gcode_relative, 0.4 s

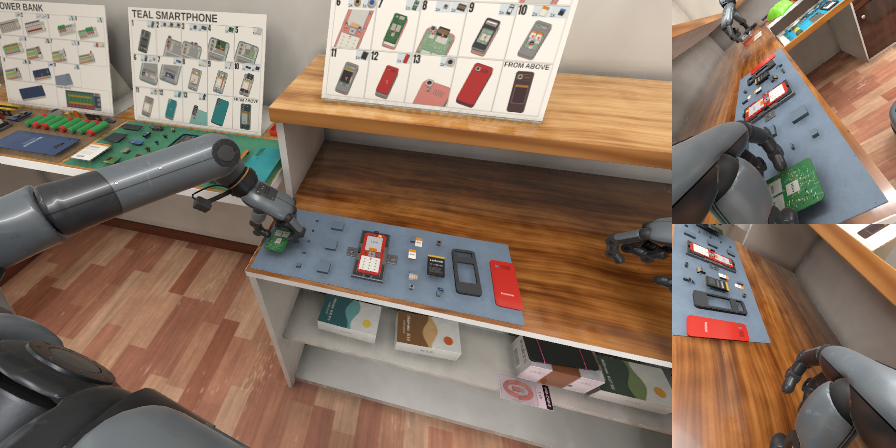R 609 -330 83, 0 0 -100, 59 81 0, 25, tips 17 18 107, 27 75 109, 6 44 75, -13 40 66. L 486 318 16, 0 0 -100, -30 95 0, 23, tips 17 -19 108, 26 -72 109, 6 -44 68, -13 -41 59. Base. Camera 125 32 506, 65 27 -71, 39 -92 0

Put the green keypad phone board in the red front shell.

T1 G91 G1 X0.0 Y0.0 Z0.0 A0.0 B0.0 C0.0 S25.6
T2 G91 G1 X9.8 Y-59.1 Z12.7 A0.0 B0.0 C0.0 S7.9
T2 M100 (middle) 0.0 0.0 -2.4
T2 M100 (ring) -0.1 -0.8 -1.6
